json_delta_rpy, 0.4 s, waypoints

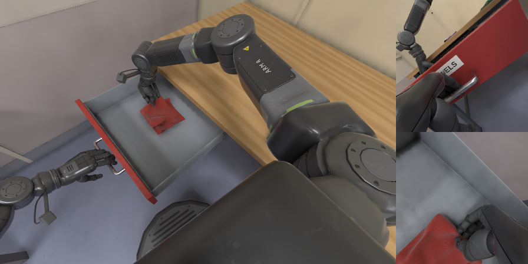R 587 -179 698, -47 -10 -88, 86 18 -48, 0, tips 17 44 122, 22 59 125, 5 56 125, -13 52 122, -27 54 109. L 425 93 672, 6 -42 -91, -13 90 -42, 56, tips 15 -11 124, 21 -82 126, 4 -82 125, -13 -83 122, -28 -85 109. Base. Head -34 54. Camera 111 -41 1282, 38 -33 -87, -56 -83 7

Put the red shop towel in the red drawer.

{"right": {"position": {"x": 13.0, "y": 1.4, "z": -9.4}, "rotation": {"roll": 0.0, "pitch": -0.3, "yaw": -0.8}, "thumb": {"thumb_x": 0.6, "thumb_y": 14.0, "thumb_z": -6.2}, "index": {"index_x": -1.1, "index_y": -12.2, "index_z": -4.6}, "middle": {"middle_x": -0.1, "middle_y": -4.5, "middle_z": -2.4}, "ring": {"ring_x": 0.0, "ring_y": -0.1, "ring_z": 0.0}, "little": {"little_x": 0.1, "little_y": 0.0, "little_z": 0.0}}, "left": {"position": {"x": -0.1, "y": -0.1, "z": 0.0}, "thumb": {"thumb_x": 0.1, "thumb_y": 0.1, "thumb_z": 0.0}, "index": {"index_x": 0.0, "index_y": 0.2, "index_z": 0.0}, "middle": {"middle_x": 0.0, "middle_y": -0.2, "middle_z": 0.0}, "ring": {"ring_x": 0.0, "ring_y": 0.7, "ring_z": 0.0}, "little": {"little_x": 0.8, "little_y": 1.1, "little_z": 0.1}}}
